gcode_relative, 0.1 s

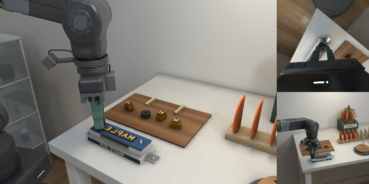R 455 -11 847, 0 0 -100, -34 94 0, 23. Camera 688 -443 1144, -27 86 -43, 96 28 -4

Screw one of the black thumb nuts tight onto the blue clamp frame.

G91 G1 X0.0 Y0.0 Z0.0 A0.2 B0.0 C-12.0 S0.1
